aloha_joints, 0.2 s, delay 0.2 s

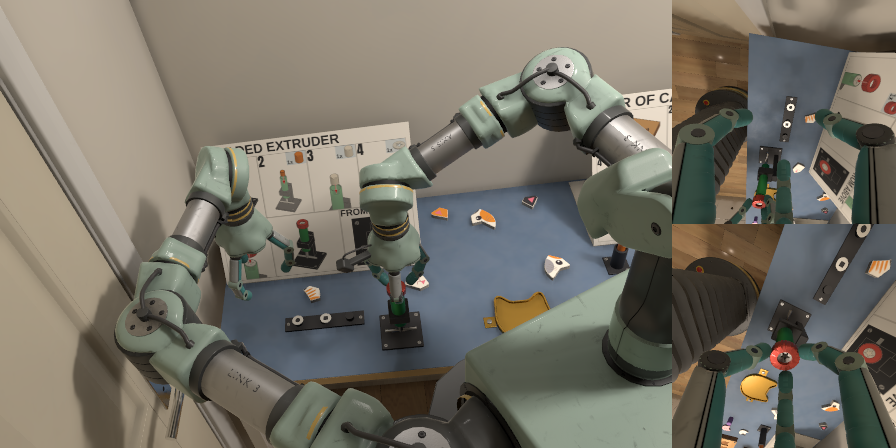R joints 99 4 -115 90 -102 78 -91, 474 32 159, -1 0 -100, 87 -49 -1, 34, tips 0 -25 146, 21 15 146, -21 14 146. L joints 85 35 -83 76 -132 113 18, 594 243 209, 0 0 -100, 97 25 0, 79, tips 0 48 147, 41 -24 147, -41 -24 147. Torso joints 459. Base. Camera -168 318 1079, 66 -20 -73, -43 -89 -14
[1.478, 0.605, -1.447, 1.318, -2.311, 1.970, 0.309, 0.56, 0.000, 0.048, 0.147, 0.041, -0.024, 0.147, -0.041, -0.024, 0.147, 1.725, 0.076, -2.012, 1.573, -1.780, 1.357, -1.594, 0.24, 0.000, -0.025, 0.146, 0.021, 0.015, 0.146, -0.021, 0.014, 0.146, 0.459, 0.000, 0.000, 0.000]

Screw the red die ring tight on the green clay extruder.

[1.478, 0.605, -1.447, 1.318, -2.311, 1.970, 0.309, 0.56, 0.000, 0.048, 0.147, 0.041, -0.024, 0.147, -0.041, -0.024, 0.147, 1.711, 0.085, -1.989, 1.578, -1.812, 1.376, -1.190, 0.22, 0.000, -0.027, 0.147, 0.023, 0.013, 0.146, -0.014, 0.008, 0.146, 0.459, 0.000, 0.000, 0.000]
